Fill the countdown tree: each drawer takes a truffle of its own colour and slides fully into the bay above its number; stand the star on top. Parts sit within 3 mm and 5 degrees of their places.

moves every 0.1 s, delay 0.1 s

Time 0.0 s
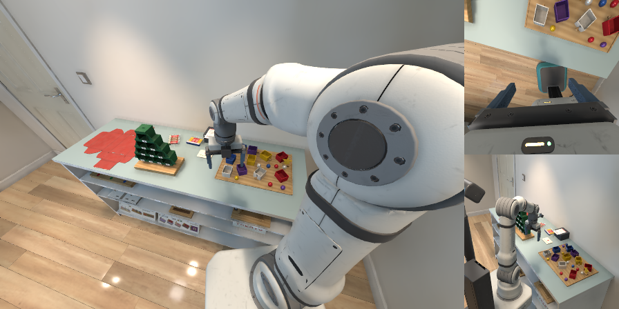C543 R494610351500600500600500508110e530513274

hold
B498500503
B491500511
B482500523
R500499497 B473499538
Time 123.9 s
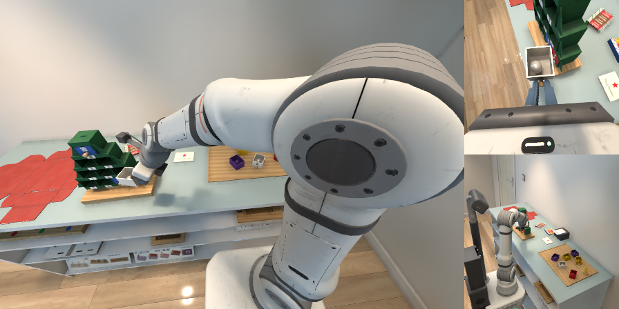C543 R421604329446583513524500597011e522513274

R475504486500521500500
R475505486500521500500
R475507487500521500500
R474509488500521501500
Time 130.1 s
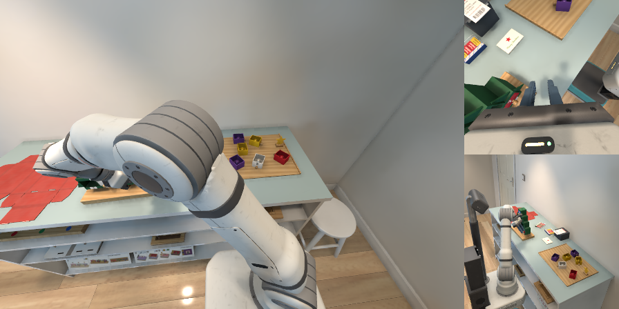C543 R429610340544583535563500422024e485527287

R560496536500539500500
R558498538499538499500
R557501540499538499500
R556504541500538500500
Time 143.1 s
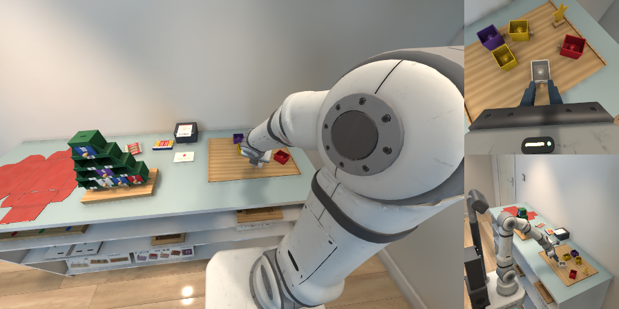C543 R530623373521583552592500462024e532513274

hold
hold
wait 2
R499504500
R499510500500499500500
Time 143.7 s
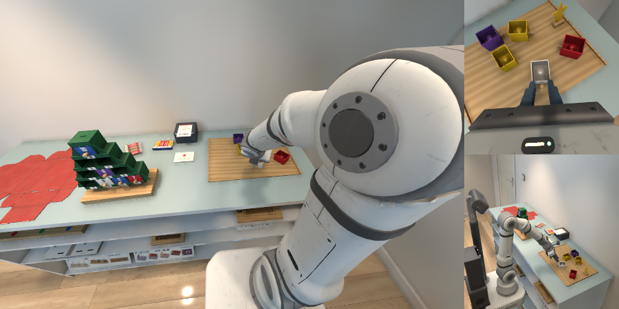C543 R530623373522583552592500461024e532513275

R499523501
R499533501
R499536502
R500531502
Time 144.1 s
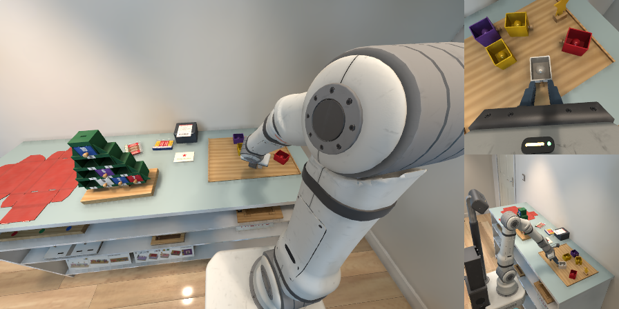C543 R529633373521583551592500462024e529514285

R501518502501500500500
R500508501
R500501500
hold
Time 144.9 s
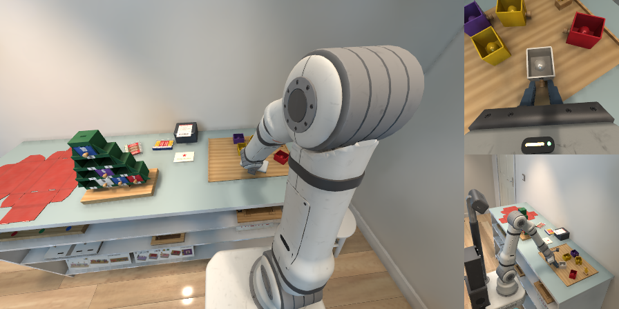C543 R529640374521583552592500462018e528515290

hold
hold
R500500500
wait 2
R500495500
R499489499
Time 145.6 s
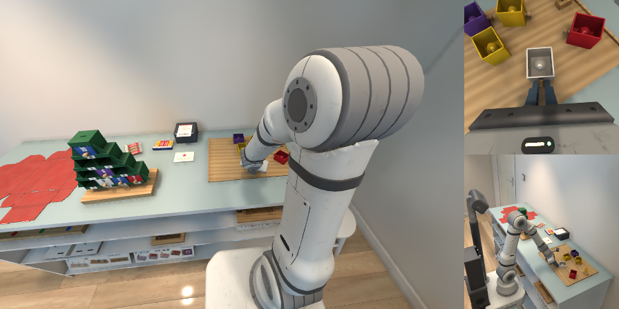C543 R529640374521583552592500462011e528515289

R494478497
R486471493
R470469487499501500500
R454472480499502500500
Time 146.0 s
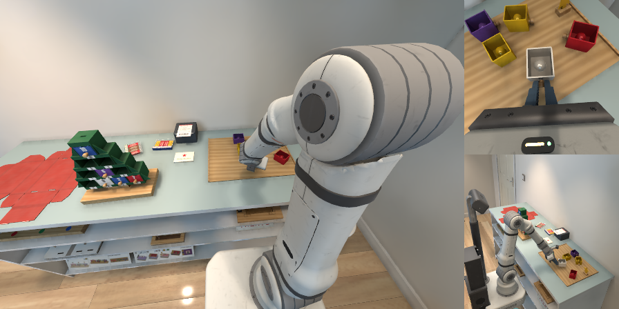C543 R525630372522583552592500461011e530513279

R442477475499502500500
R436482472500502500500
R434485471
R433488470
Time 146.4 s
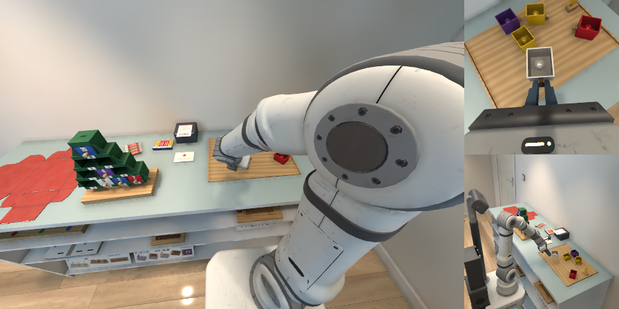C543 R502621363524582551591500459011e528513273

R434488470499497501500
R434488469499494501500
R435488468500491501500
R435488466500488500500
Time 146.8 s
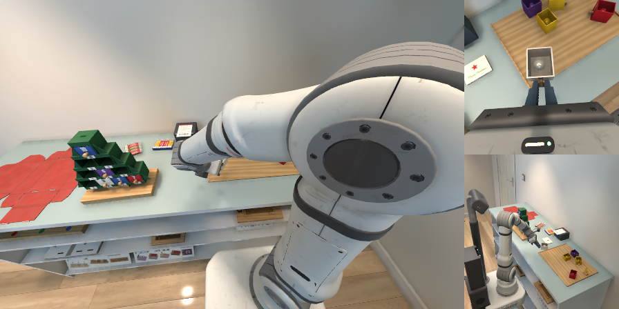C543 R476616350521583552593500463011e523513274

R435487466500486500500
R435487466500484501500
R435488467500483501500
R435488468500484501500
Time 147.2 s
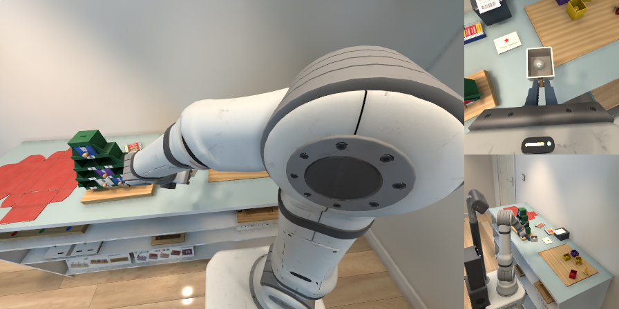C543 R450611337510583555598500482011e517514273

R434488470499486500500
R432487472500488500500
R432487473500489500500
R431488475500491501500
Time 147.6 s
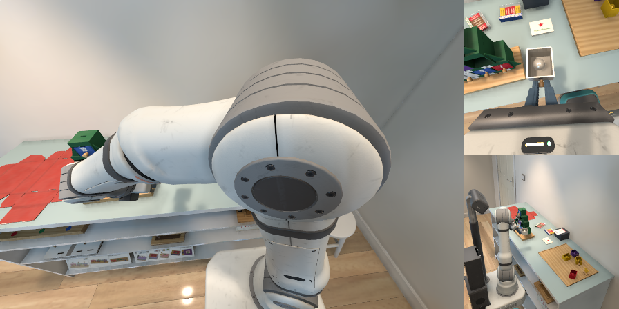C543 R424606325500583556600499500011e504517273

R430488478500493501500
R430488482500494501500
R432488486500495500500
R439489492500496500500
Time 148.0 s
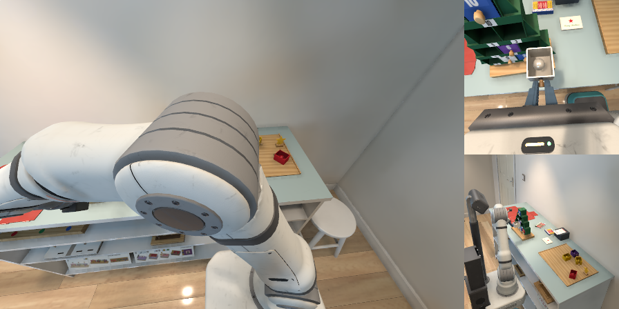C543 R397601316495583555600500510011e486525272

R451492503501497501500
R465494513501498501500
R481496518
R492498517
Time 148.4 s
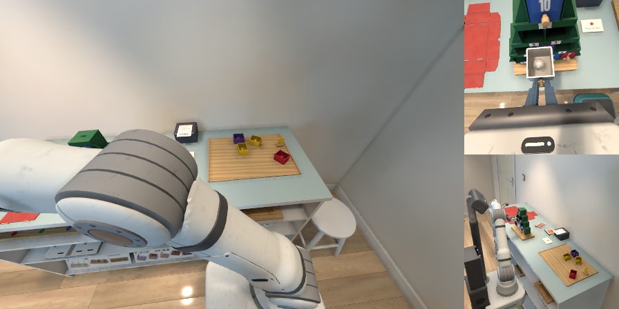C543 R379598318493583555599499513011e473533274

R498500511
R500499505
R500500502
R500500501
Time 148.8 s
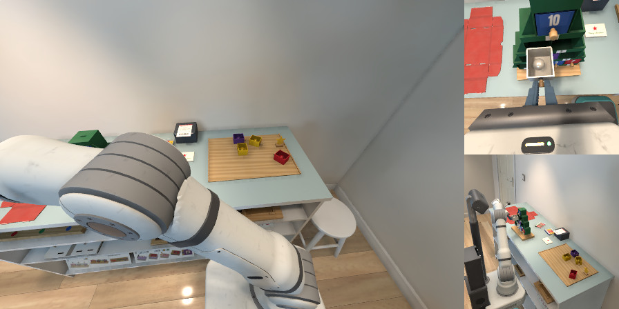C543 R378598322493583555599500514011e473533275

hold
hold
hold
R500499501
R499499504501499501500
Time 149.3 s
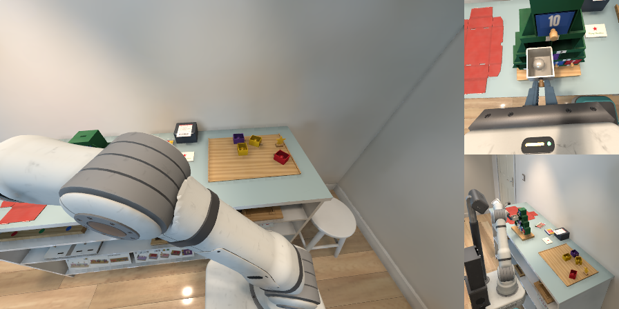C543 R377598322493583556599500514011e473533276

R499499506502498501500
R499500507
R499500506
R499500506
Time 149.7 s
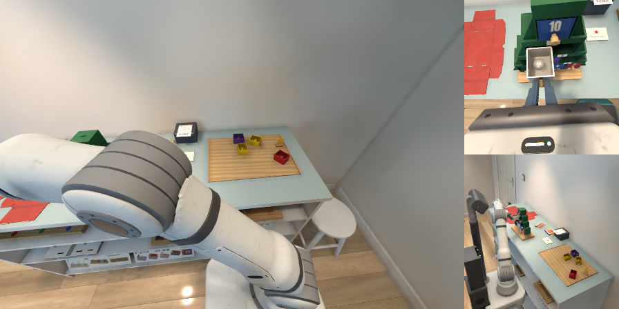C543 R377598325491582557599500515011e473533276

hold
R500499501
hold
hold
R500500503
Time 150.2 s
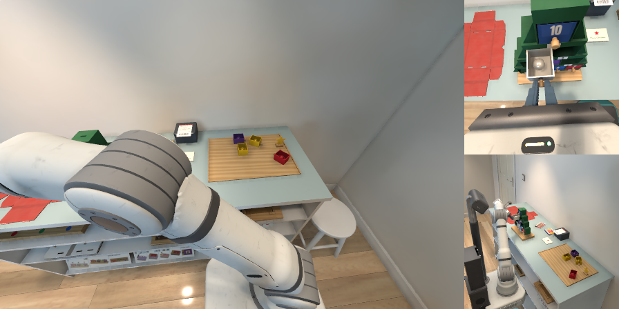C543 R377598325491582557599500515011e473533277

R499501508
R497501517
R496501524
R496500527
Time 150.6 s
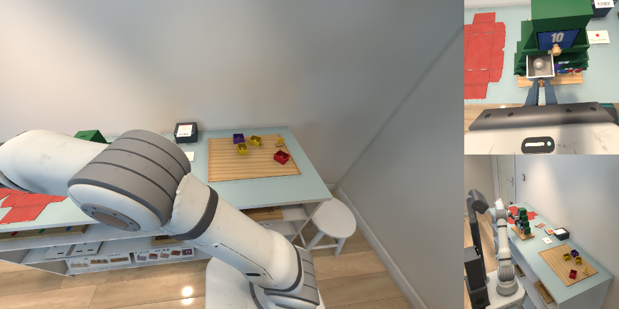C543 R376598331491582557599500515011e471535279

R497499526
R498499519
R499500511
R499500504
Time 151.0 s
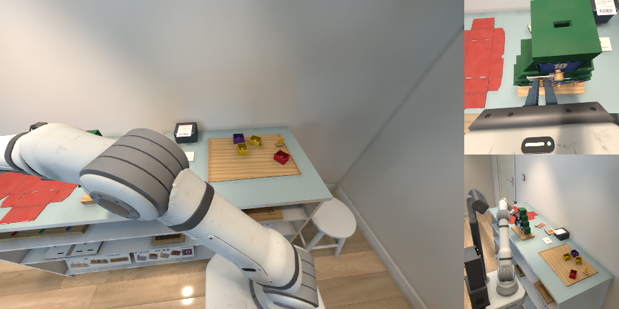C543 R375598339491582557599500515011e470537283

hold
hold
R500500501500500500513
hold
hold
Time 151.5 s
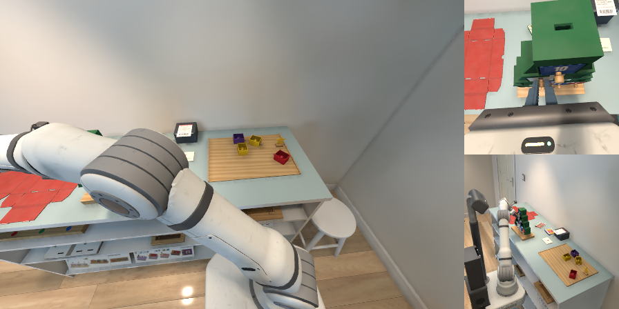C543 R375598339491582557599500515012e470537283

R500500500
R500499499
R501498494
R504497488
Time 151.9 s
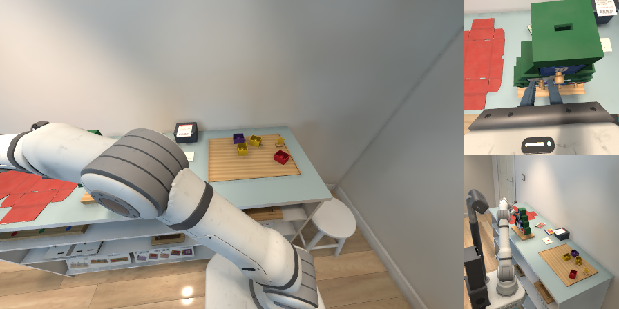C543 R375598339491582557599500515024e470537283

R515495484500498500500
R528495486499496500500
R546497496498493500500
R561500508497491499500
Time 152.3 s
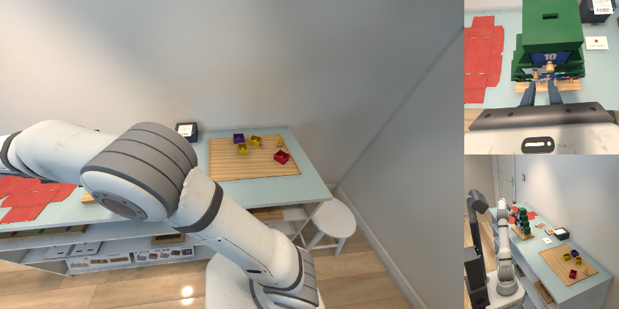C543 R382596334489582556598500519024e481528279

R569503519496490499500
R570504523496490499500
R568505526496490498500
R567506528497490498500
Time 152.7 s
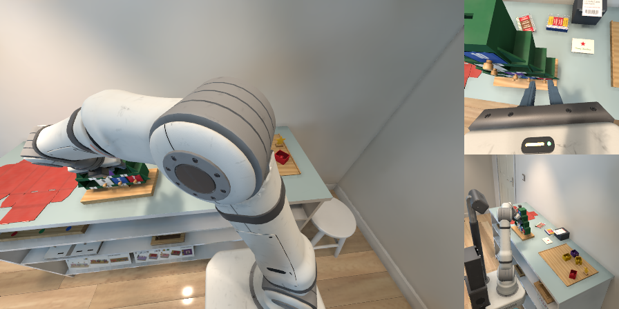C543 R409598341482585550595501533024e505517279

R566507529497489498500
R566508530498489499500
R565508532498490499500
R565509533499490499500
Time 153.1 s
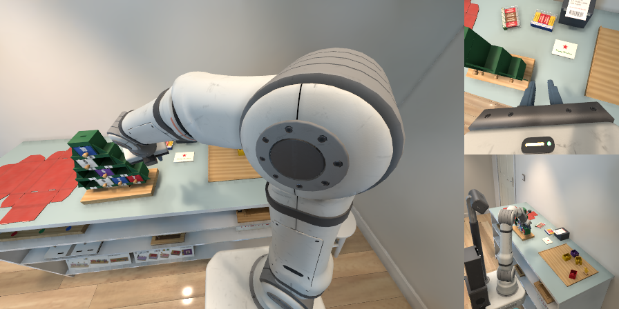C543 R436600353476587544589501546024e521514276

R563510534499490499500
R562511535499489499500
R561511537500489499500
R561511539501489499500
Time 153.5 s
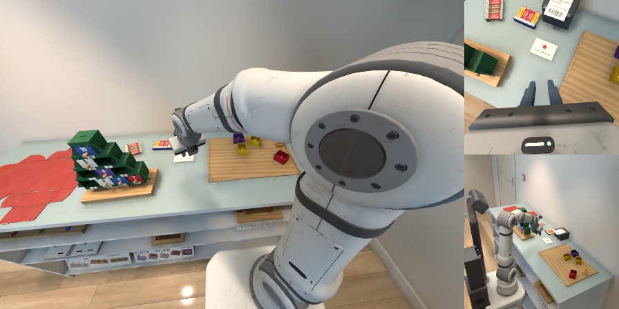C543 R462604366471588539581501559024e528513275

R561511539501490500500
R561511539501490500500
R561511539501489500500
R561511539501489500500
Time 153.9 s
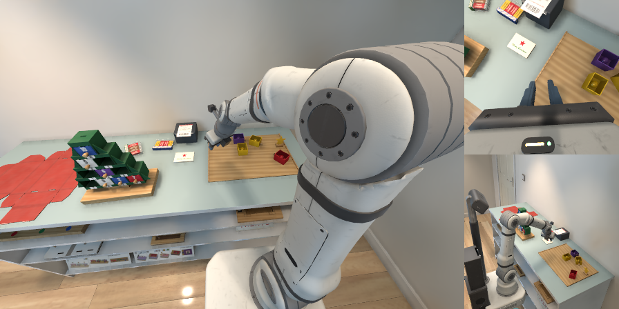C543 R487609382465587535572501569024e530514283

R561510540502489501500
R560509541502489501500
R561509541502490501500
R561509540502490502500
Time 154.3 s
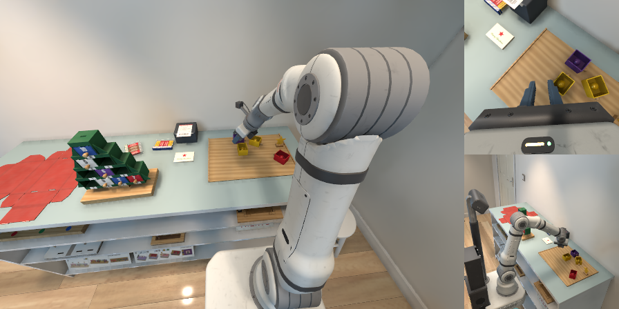C543 R511613397459586531561500579024e535518300

R561510540502490502500
R558511538502490502500
R550514533502491502500
R539515526502493502500
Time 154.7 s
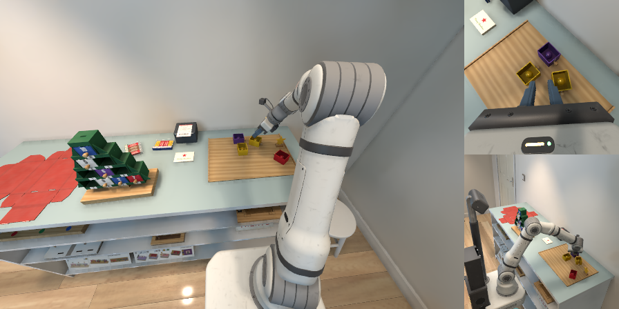C543 R535617412452584526549501587024e546527317

R523513515
R510511507
R502506501
R500502500
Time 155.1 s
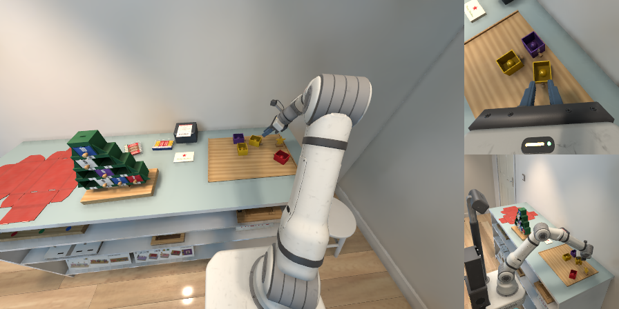C543 R544622418450583525545500589024e550532323

hold
hold
hold
hold
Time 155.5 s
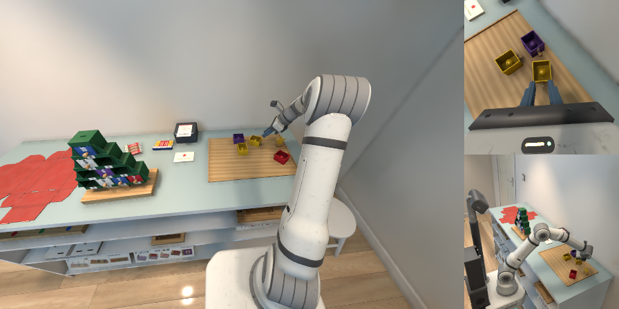C543 R544623418450583525545500589024e550532323

R500504500
R500510500
R501523500
R500534500
R500538500
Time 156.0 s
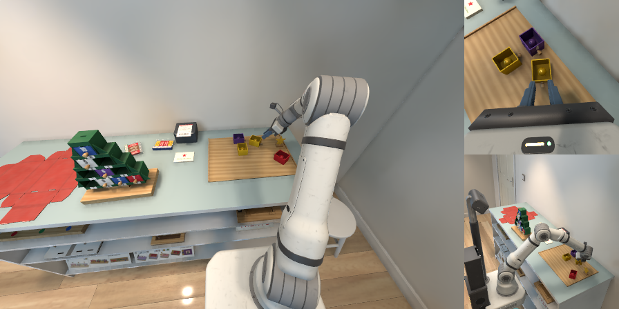C543 R544629418450583525545500589024e551534326

R499532501
R498520501
R498509501
hold
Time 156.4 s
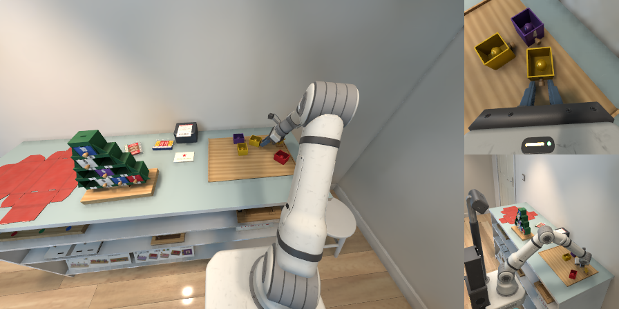C543 R543640418450583525545500589024e552537330

hold
R500499500500500500476
hold
hold
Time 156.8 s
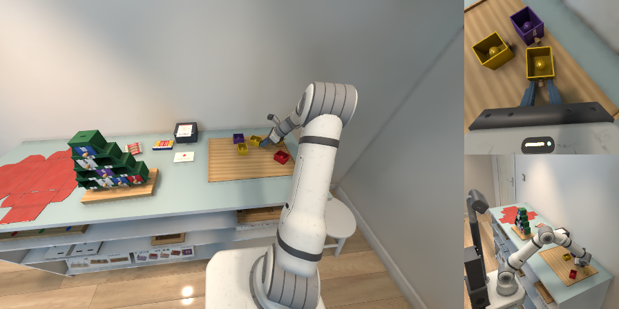C543 R543640418450583525545500589015e552537330

hold
hold
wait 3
R500495499
R500488499
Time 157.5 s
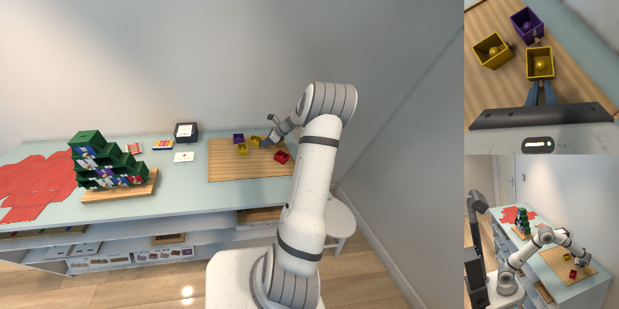C543 R543640418450583525545500589011e552537330

R495476495
R488467490500501500500
R473461480500503500500
R460461471499505500500
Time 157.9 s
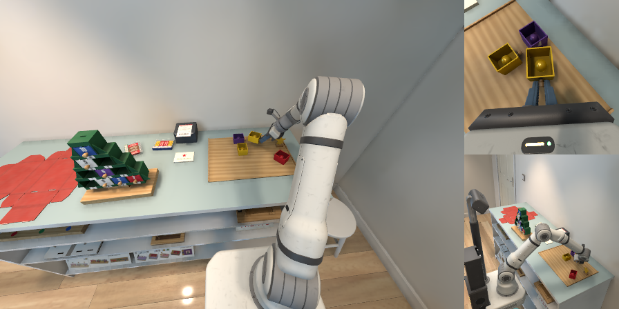C543 R538628415451583526547500588011e548530322

R451463464499506500500
R448467461500506500500
R446471459500506500500
R445474458500507500500
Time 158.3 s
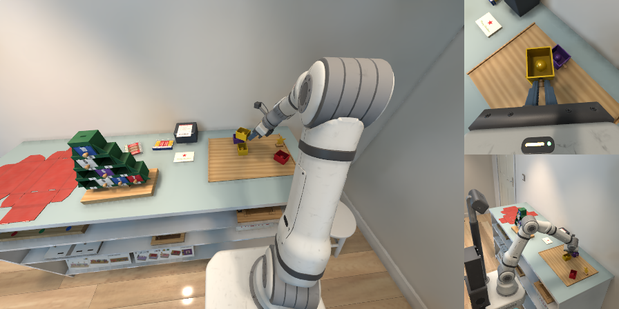C543 R518614400454583531555499584011e537519301

R444477457499509501500
R444480457499512501500
R444484456499514500500
R445487456500515500500
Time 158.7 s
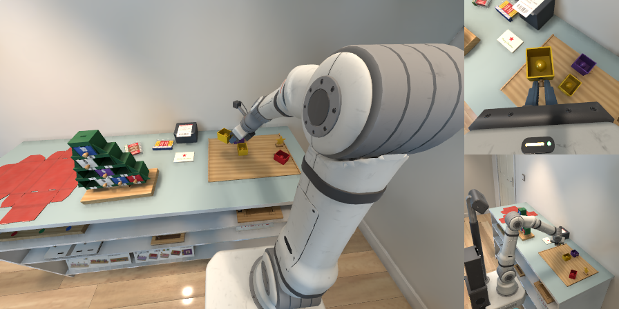C543 R495606383459583538567500574011e532513279

R452491460500515500500
R459495466499515501500
R463497471499514501500
R465499472499514500500
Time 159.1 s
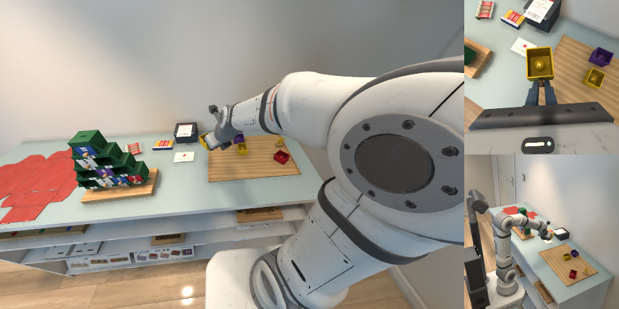C543 R477603369467583545581500559011e533512267

R466500472500514500500
R466500473500515500500
R463501471500515501500
R458501468500515501500
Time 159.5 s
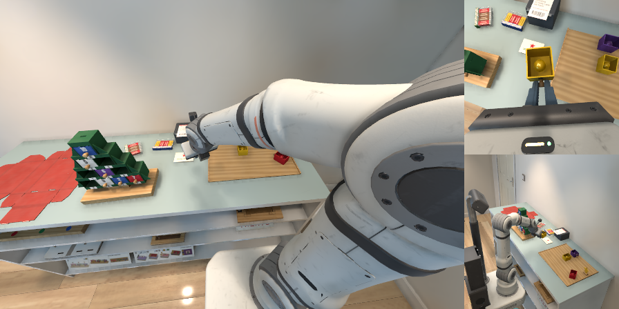C543 R463603357477583551591499542011e533512267

R452503464500515501500
R447504461500514500500
R443505459500512500500
R440506458499510501500
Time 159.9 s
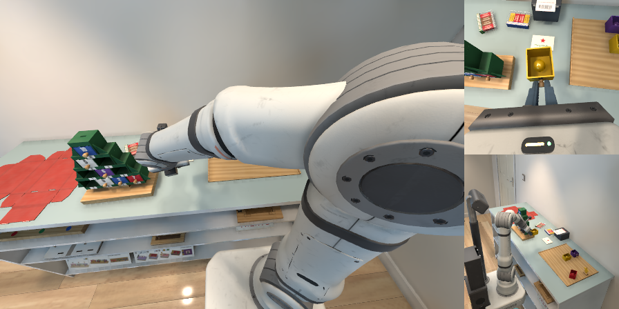C543 R442605342487583555597499525011e523513272

R439507459499508501500
R439508460499505501500
R440509463500503500500
R442509468500502500500
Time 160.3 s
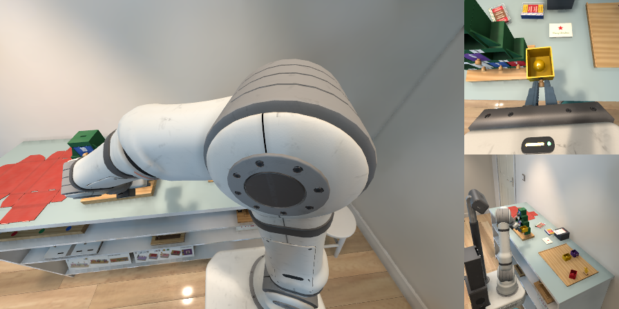C543 R417608326491583556599499516011e504517274

R447509477499502501500
R458507490499502501500
R471505503
R483504512
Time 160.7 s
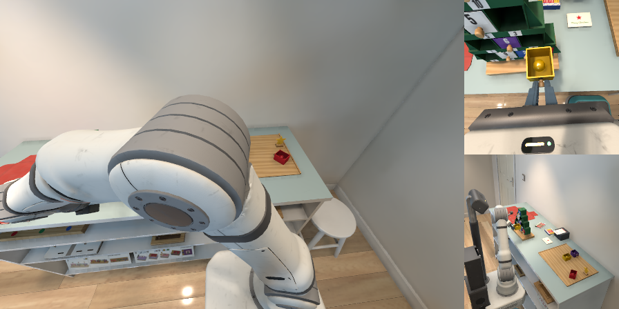C543 R400611321493583555599500514011e488523274

R492502515
R498501511
hold
R500500501
